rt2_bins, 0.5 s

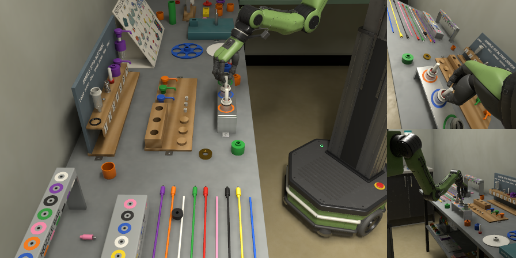R 630 -150 150, 3 0 -100, 100 2 3, 18, tips 15 30 124, 24 63 125, 6 64 125, -10 41 65. Base. Camera 1364 784 857, -42 -66 -62, -83 55 -3

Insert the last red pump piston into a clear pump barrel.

0 128 128 142 128 128 128 205 128 128 128 128 128 128 128 128 128 128 128 128 128 128 128
